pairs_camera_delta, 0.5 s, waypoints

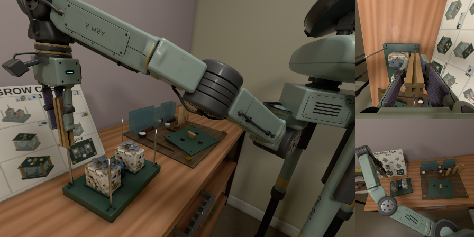R -276 7 402, -10 94 33, -91 -22 36, 22. Base. Camera 395, 11 -93 -34

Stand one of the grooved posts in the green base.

position x=-8 y=+72 z=+26 rotation rx=+0.1 ry=+0.0 rz=-0.1 grip=-11 | base forward=+0 left=+0 turn_left=+0.0
